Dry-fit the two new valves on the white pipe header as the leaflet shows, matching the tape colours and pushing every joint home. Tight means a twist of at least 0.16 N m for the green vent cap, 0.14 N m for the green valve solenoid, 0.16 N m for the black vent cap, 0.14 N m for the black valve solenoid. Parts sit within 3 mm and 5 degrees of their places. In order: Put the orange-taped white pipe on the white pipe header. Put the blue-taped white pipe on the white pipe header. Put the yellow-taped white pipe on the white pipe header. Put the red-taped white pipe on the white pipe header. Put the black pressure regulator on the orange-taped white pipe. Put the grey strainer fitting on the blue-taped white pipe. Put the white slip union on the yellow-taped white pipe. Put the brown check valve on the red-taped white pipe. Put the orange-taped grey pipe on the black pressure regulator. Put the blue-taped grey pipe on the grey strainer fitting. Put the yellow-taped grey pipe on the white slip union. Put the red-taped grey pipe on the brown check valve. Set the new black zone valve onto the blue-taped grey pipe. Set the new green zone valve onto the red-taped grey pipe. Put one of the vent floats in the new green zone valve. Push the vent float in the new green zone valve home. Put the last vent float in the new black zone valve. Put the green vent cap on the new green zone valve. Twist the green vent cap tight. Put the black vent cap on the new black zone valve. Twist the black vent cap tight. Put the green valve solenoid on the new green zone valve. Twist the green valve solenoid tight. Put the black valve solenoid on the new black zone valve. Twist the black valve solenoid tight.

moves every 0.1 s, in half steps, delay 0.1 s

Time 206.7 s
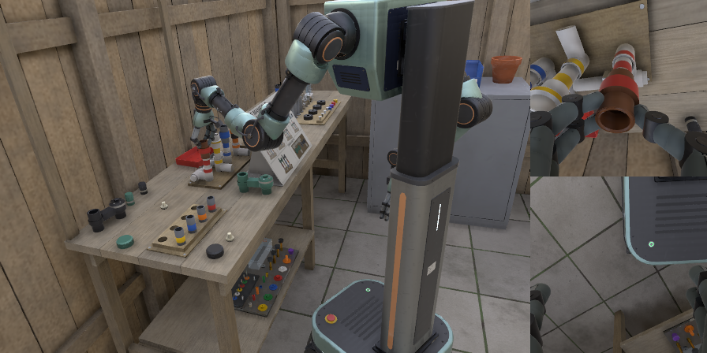C526 R611708585500600500423500436126t500425646i512574647m488574647e648595540 L426625592480595525443509419024t500520645i512479646m488479647e487595521

L500548498
L501550496t500466481i500528488m500529487
L499544496
L498524498
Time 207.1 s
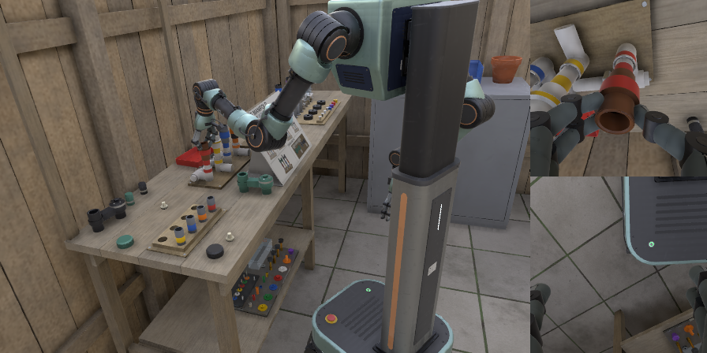C526 R612708584499600500423500436126t500425646i512574647m488574647e648595540 L426627592478594527442510419024t500520644i512478645m488479647e488596520

L500502498
L500494498
L500490498
L502490498
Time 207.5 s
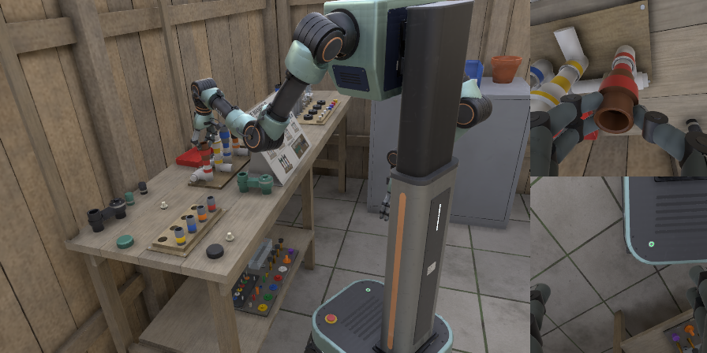C526 R611708585500600500423500436126t500425646i512574647m488574647e648595540 L426627592480595525443509419024t500519644i512478646m488478647e487596520

hold
hold
L500492498t500482493i500515495m500516495
L502494498t500501500i500501500m500501500
Lt500502500i500499500m500499500
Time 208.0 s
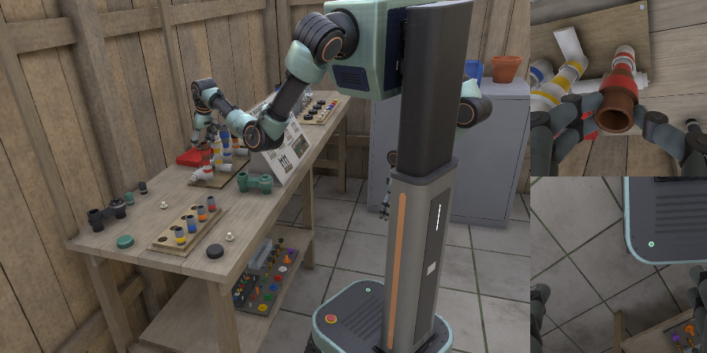C526 R611708585500600500423500436126t500425646i512574647m488574647e648595540 L426626592480595525443509419025t500520644i512478646m488478647e487596520

L500492498t500502500i500497500m500498500
L500480498t500502499i500497499m500497499
L503466492t500507500i500493499m500493499
L507458469500490500500t500508501
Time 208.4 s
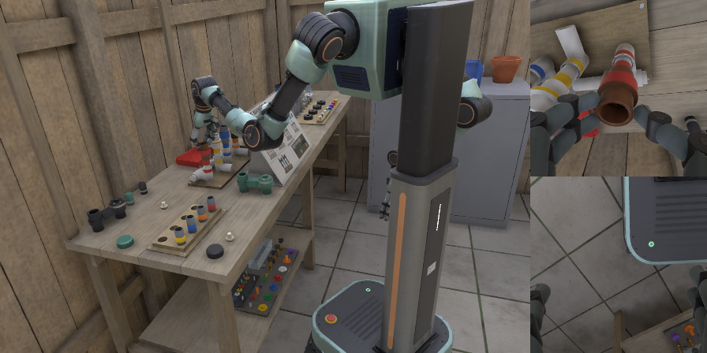C526 R611708585500600500423500436126t500425646i512574647m488574647e648595540 L426624592480595525443509419032t500523644i512474646m488474647e487595520

L511462441500478502500i500496500m500496500
L514486415499466504500t500504501
L515512397497456504500
L516528391497450504500
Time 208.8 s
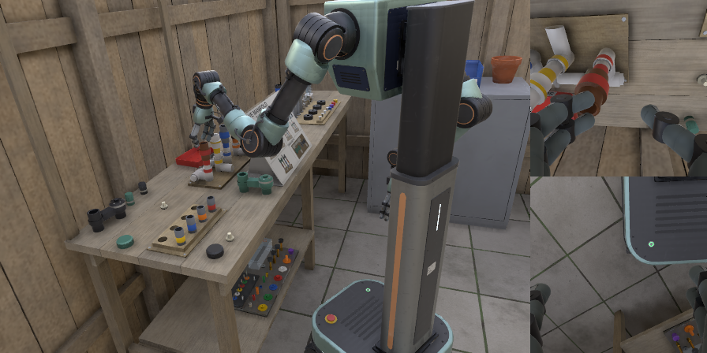C526 R611708585500600500423500436126t500425646i512574647m488574647e648595540 L427619578474594520458508409044t500530645i512469646m488469647e486597511

L516530391497446504500
L517530393495442505500
L515528395495442505500
L515528395495442505500
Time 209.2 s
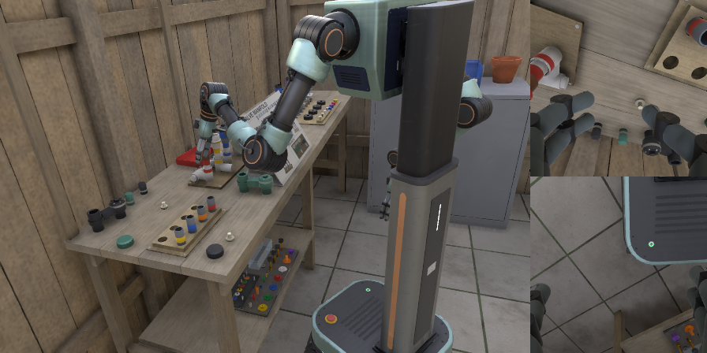C526 R611708585500600500423500436126t500425646i512574647m488574647e648595540 L430625555465593506497505400044t500531645i512469646m488469647e488598490

L515530393495440503500
L515530393493442503500
L513530395494446501500
L513534399496452501500
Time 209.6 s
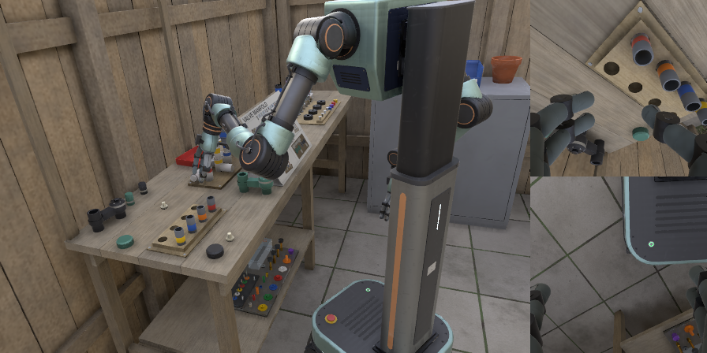C526 R611708585500600500423500436126t500425646i512574647m488574647e648595540 L432632532463592487537502407044t500531645i512469646m488469647e488593472

L514540405496458501500
L509538435496470501500
L505532466498480500500
L504520488
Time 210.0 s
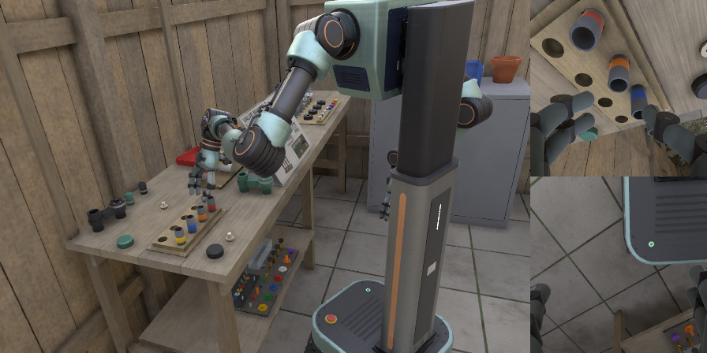C526 R611708585500600500423500436126t500425646i512574647m488574647e648595540 L433640515468591476560500420044t500531645i512469646m488469647e486584458

hold
hold
hold
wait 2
L499498504
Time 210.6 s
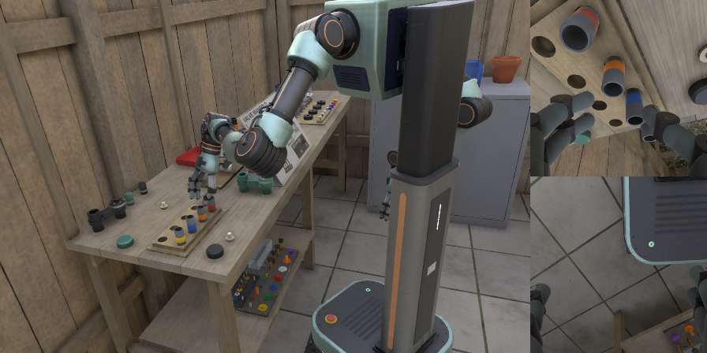C526 R611708585500600500423500436126t500425646i512574647m488574647e648595540 L434642514469591475563500422044t500531645i512469646m488469647e487584458

hold
hold
hold
L502522500500498502500t500495500i500504501m500505500
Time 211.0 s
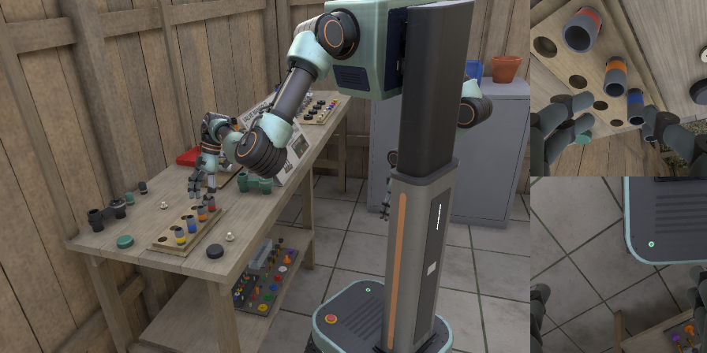C526 R611708585500600500423500436126t500425646i512574647m488574647e648595540 L433642514469591475562500422044t500531645i512469646m488469647e488585458

L502546500
L504550501t500495500i500504500m500505500
L502538500t500495500i500505500m500505500
L502526500t500495500i500506500m500505500
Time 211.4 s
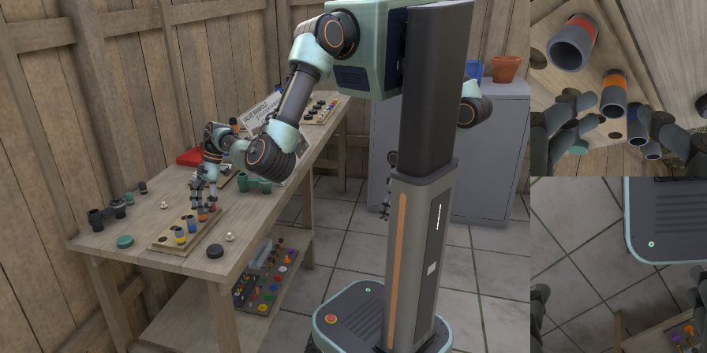C526 R611708585500600500423500436126t500425646i512574647m488574647e648595540 L433650514468591474563500423035t500526645i512473647m488474647e492590461

L502514500t500495500m500505500
Lt500495500i500505500m500505500
Lt500495500i500506500m500505500
Lt500495500m500505500
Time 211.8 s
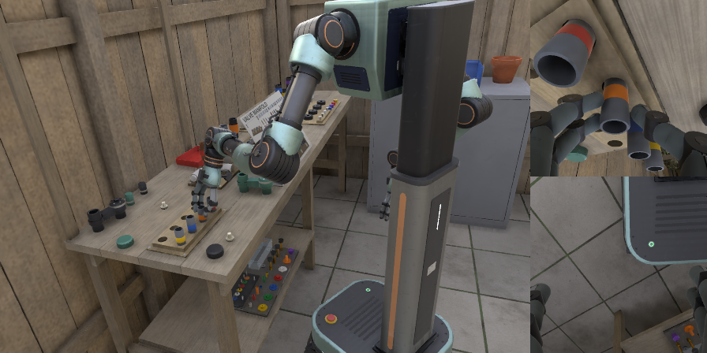C526 R611708585500600500423500436126t500425646i512574647m488574647e648595540 L433653514468591474563500422024t500520645i512479647m488480647e495592463

Lt500498500i500501500m500505500
Lt500493497i500506498m500505498
Lt500480490i500517493m500515493
Lt500470483i500525489m500524489
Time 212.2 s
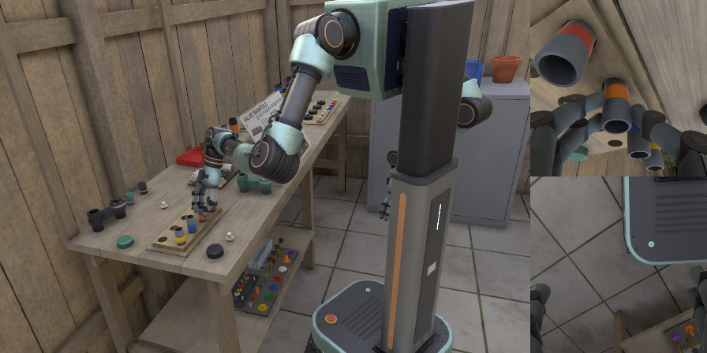C526 R611708585500600500423500436126t500425646i512574647m488574647e648595540 L434653514468591474563500422020t500518645i512481647m488482647e495592463

Lt500476488i500520492m500519492
Li500520492
Li500521491m500519492
L502496500t500475488i500522491m500520492
L502480500
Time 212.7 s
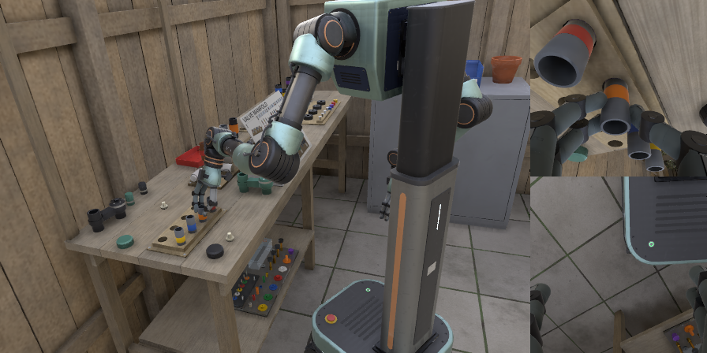C526 R611708585500600500423500436126t500425646i512574647m488574647e648595540 L434653514468591474563500422017t500516644i512481646m488483646e495592463

L502460502t500474486i500523490m500521491
L503430510500508500500
L503410523500518500500t500473486i500524490m500522491
L506406545500524500500t500473485m500522490
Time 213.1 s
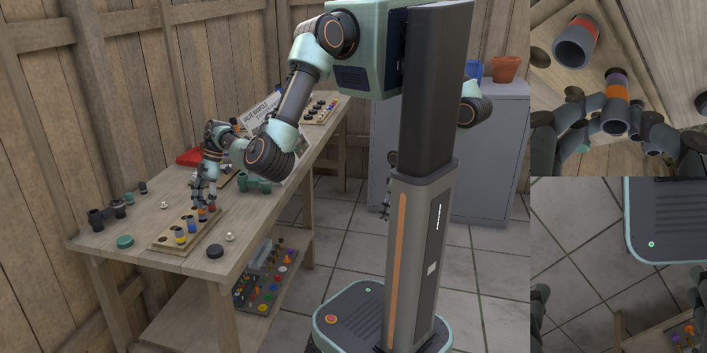C526 R611708585500600500423500436126t500425646i512574647m488574647e648595540 L434645515467591475561500421017t500516644i512481646m488483646e491588460

L508418568498528500500t500470483i500527488m500525489
L510434586498530500500t500468482i500528487m500526488
L510446598500534500500
L511458603500536500500
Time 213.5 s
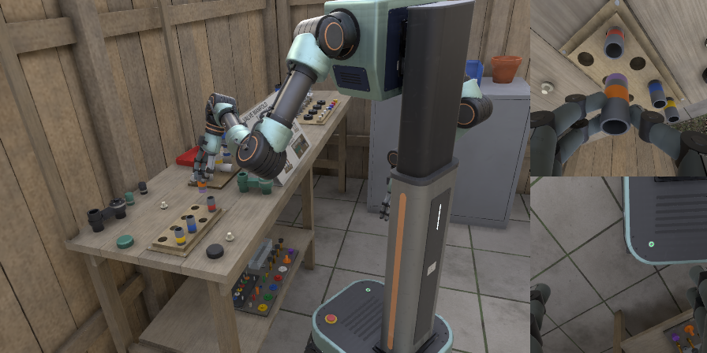C526 R611708585500600500423500436126t500425646i512574647m488574647e648595540 L435628528463591482544500410016t500516644i512481646m488483646e488591468

L511466603500538500500
L510470600500538500500
L510470596500538502500
L510470596500540502500
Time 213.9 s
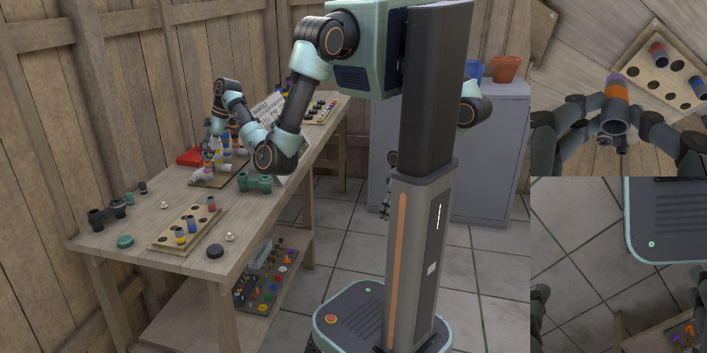C526 R611708585500600500423500436126t500425646i512574647m488574647e648595540 L437620550460591492519500402016t500515644i512481646m488483646e496603493

L511470594500540500500
L509470594500538500500
L509470592500538502500
L509472590500540502500
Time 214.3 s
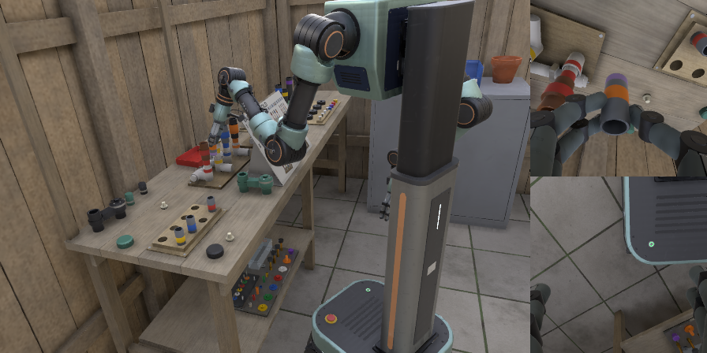C526 R611708585500600500423500436126t500425646i512574647m488574647e648595540 L440614570459591503491500400016t500515644i512481646m488483646e503604515

L510472588502540500500
L509472590502538500500
L509470592500538500500
L509470592500538500500
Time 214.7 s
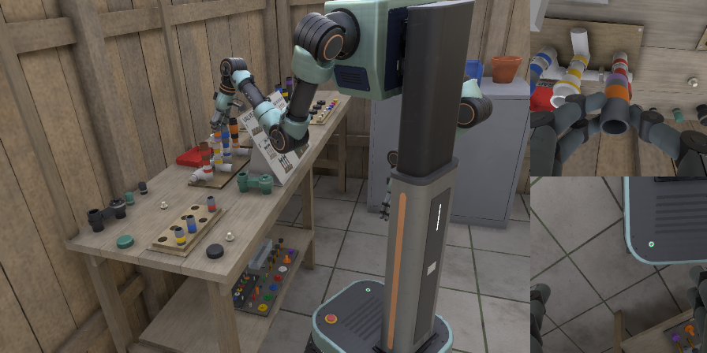C526 R611708585500600500423500436126t500425646i512574647m488574647e648595540 L442609590462591515463500407016t500515644i512481646m488483646e507600531

L509470590502538500500
L508468596502540500500
L508468596500538500500
L510468600502538500500
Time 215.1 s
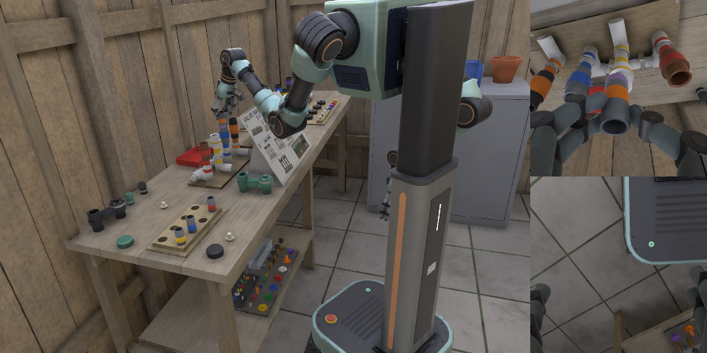C526 R611708585500600500423500436126t500425646i512574647m488574647e648595540 L444603611468591525439500421016t500515644i512481646m488483646e506592545

L509468604502538500500
L510470602502534500500
L510472602502532500500
L510492600500530500500
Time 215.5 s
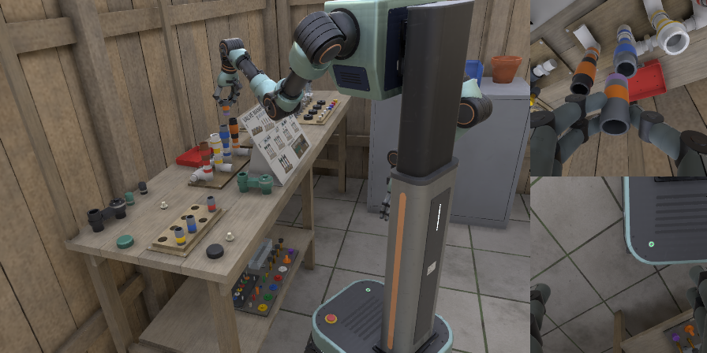C526 R611708585500600500423500436126t500425646i512574647m488574647e648595540 L447597633475591532420500440016t500515644i512481646m488483646e502580557

L507516590500528500500
L504532557502520500500
L501534524502512500500
L500524502
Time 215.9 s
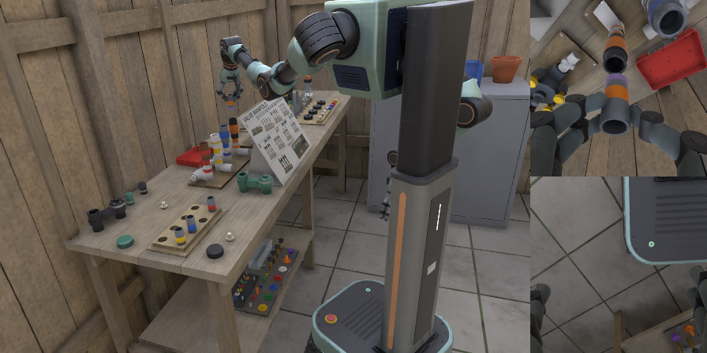C526 R611708585500600500423500436126t500425646i512574647m488574647e648595540 L449599652482592536410499457016t500515644i512481646m488483646e498567565

hold
L501498496502500500500
hold
L500502498
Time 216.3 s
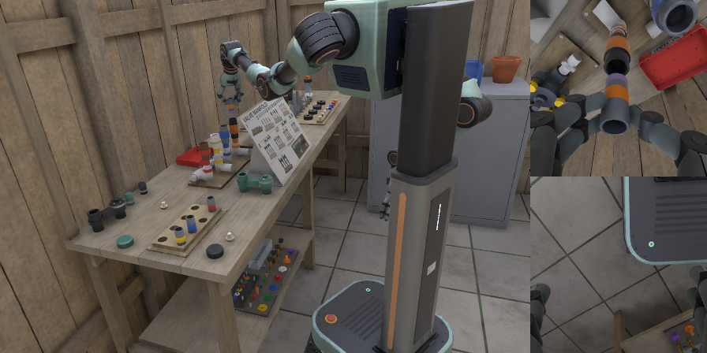C526 R611708585500600500423500436126t500425646i512574647m488574647e648595540 L449602652483591537409500459016t500515644i512481646m488483646e498568564

L500510500493500495500
L500520502487500492500
L500516500
L502514498
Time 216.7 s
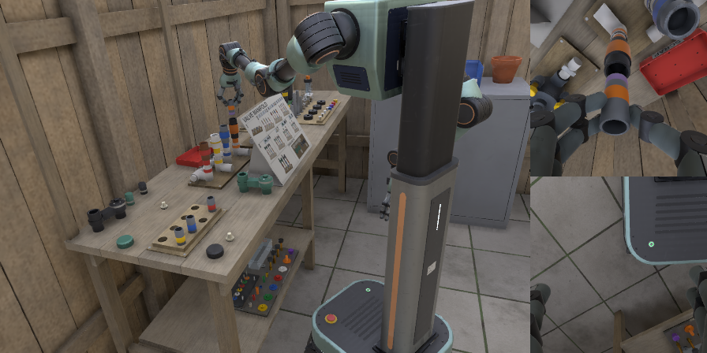C526 R611708585500600500423500436126t500425646i512574647m488574647e648595540 L449604653486593533409500459016t500515644i512481646m488483646e496564566

L503510496500500500500t500469482i500529486m500526487
L503512496
L500518498
L500524498
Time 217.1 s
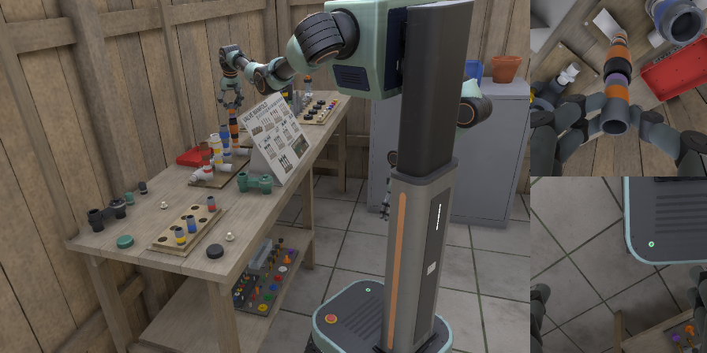C526 R611708585500600500423500436126t500425646i512574647m488574647e648595540 L449608653486594532409500459016t500515644i512481646m488483646e496564566

L500530498
L501536496
L502544498
L503548496
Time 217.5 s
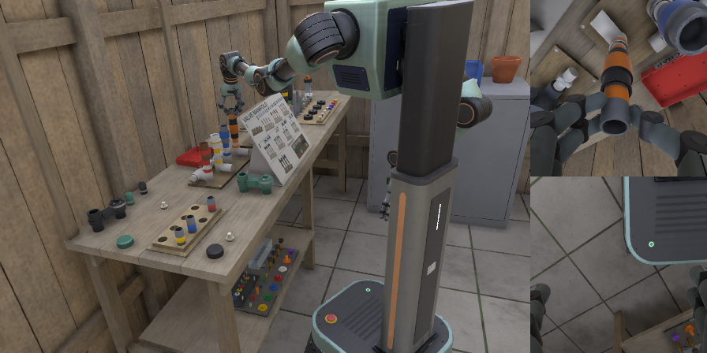C526 R611708585500600500423500436126t500425646i512574647m488574647e648595540 L449614653486594532409500459016t500515644i512482646m488483646e496565565

L503550494t500469481i500527488m500526488
L501546496
L501524496
L501504496
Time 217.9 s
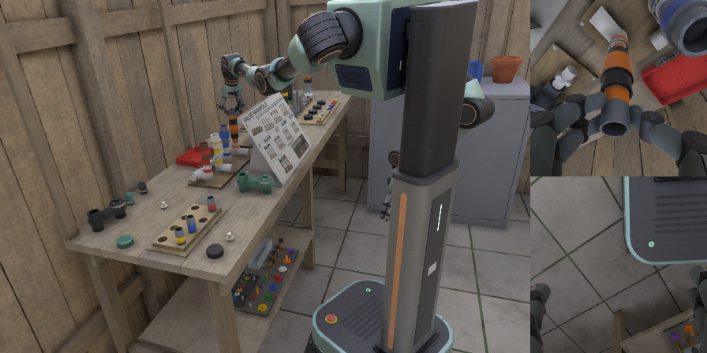C526 R612708584499600500423500436126t500425646i512574647m488574647e648595540 L449614653485593534409500459016t500515643i512482645m488484645e496564565

L500496498
L503492496
L503492496
hold
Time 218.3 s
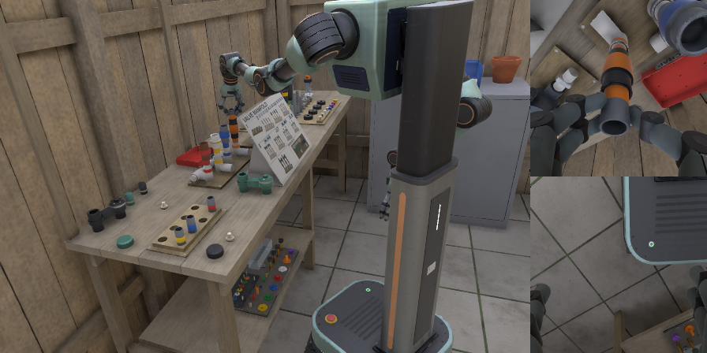C526 R611708585500600500423500436126t500425646i512574647m488574647e648595540 L449614653487594532409501459016t500515643i512481646m488483646e496565565

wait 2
Lt500483493i500515495m500514495
L500496498t500500499i500501500m500501500
Lt500501500i500499500m500499500
L501492496t500502500i500497500m500498500
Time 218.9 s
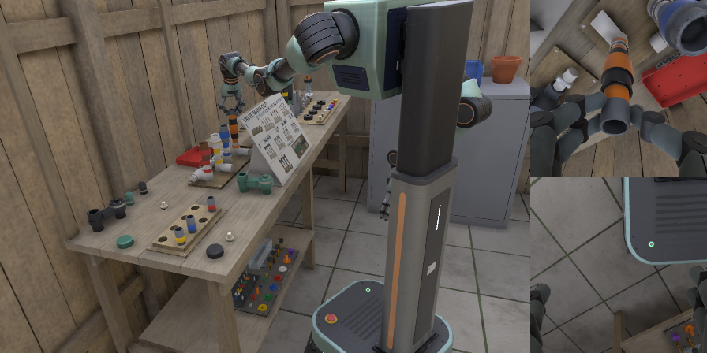C526 R611708585500600500423500436126t500425646i512574647m488574647e648595540 L449614653486594532409500459019t500517644i512481646m488483646e496565565

L501480496t500502500i500496500m500497500
L501466494500502500500t500508501i500492500m500491500
L499458467500506498500t500512501i500491500m500488500
L493458434500510498500i500493500m500491500
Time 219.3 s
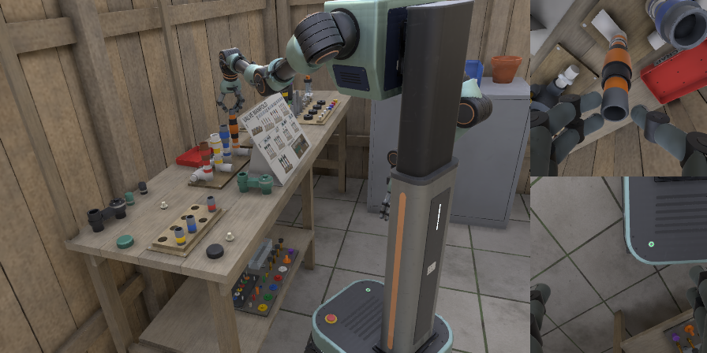C526 R611708585500600500423500436126t500425646i512574647m488574647e648595540 L449609652487594532408500460030t500522644i512475647m488477646e496564565

L487482405502512500500i500497500
L485506391502512500500
L487522383
L486520387500500500500
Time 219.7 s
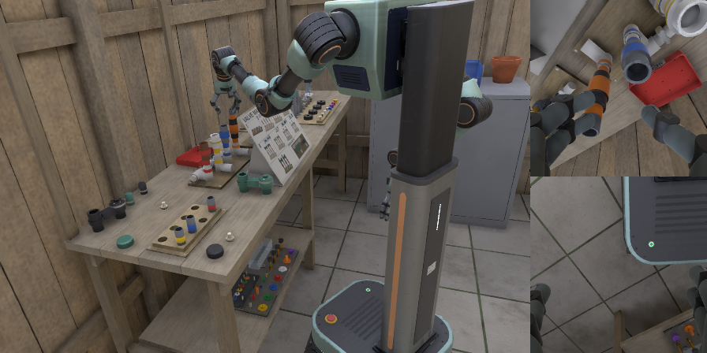C526 R611708585500600500423500436126t500425646i512574647m488574647e648595540 L446606633489593534405501468043t500530645i512470647m488470646e496579555

L487522383500494500500
L486522385500488500500t500501500
L486522385500482500500
L486522385500476500500
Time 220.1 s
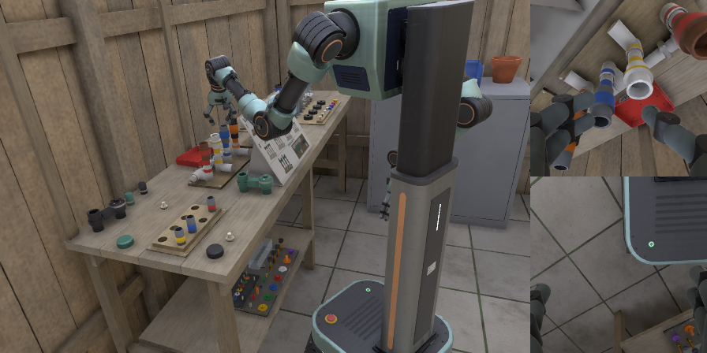C526 R611708585500600500423500436126t500425646i512574647m488574647e648595540 L442611609487593534407501462044t500531645i512470647m488470646e495592537

L488524387500468500500
L490526389500460500500
L494528390500454502500
L496530390502448502500
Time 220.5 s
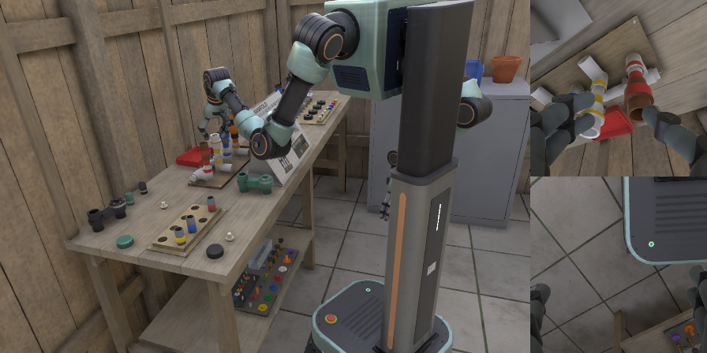C526 R611708585500600500423500436126t500425646i512574647m488574647e648595540 L438617585478593530420501440044t500531645i512470647m488470646e492600514

L495534392502442500500
L495536392500434500500
L495536392500428502500
L493534394500424502500
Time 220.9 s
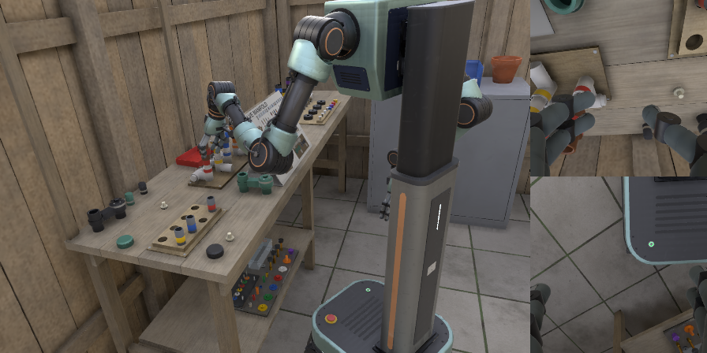C526 R611708585500600500423500436126t500425646i512574647m488574647e648595540 L436624562466592518454501411044t500531645i512470647m488470646e492600490

L491530394500420502500
L489530391500414502500
L489528393500412502500
L489528395500410500500
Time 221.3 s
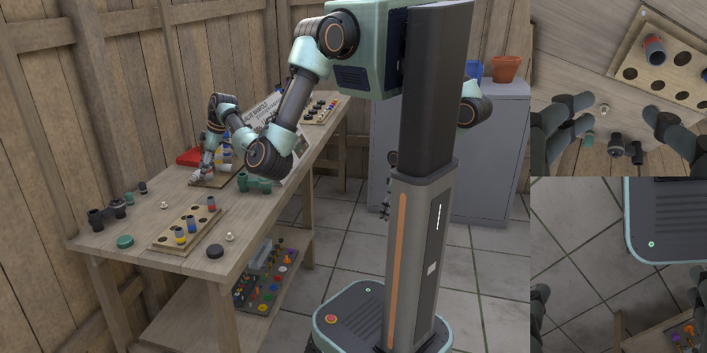C526 R611708585500600500423500436126t500425646i512574647m488574647e648595540 L433631538460592496512501401044t500531645i512470647m488470646e491595473

L489526395500410500500
L487528393498408502500
L485528391498410502500
L486524399498416500500
